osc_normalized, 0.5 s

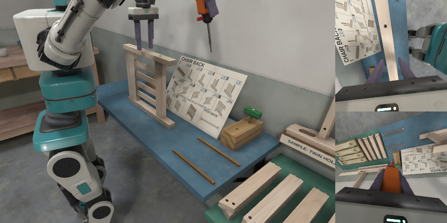R 463 -338 519, 41 -13 -90, 13 99 -8, 42. L 388 69 346, 0 0 -100, -96 -26 0, 52. Base. Camera 101 -909 563, 33 81 -49, 93 -38 1

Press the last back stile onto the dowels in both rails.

[0.000, 0.000, 0.000, 0.000, 0.000, 0.000, 0.50, -0.163, 0.601, 0.036, 0.008, 0.008, 0.001, 1.00, 0.000, 0.000, 0.000]
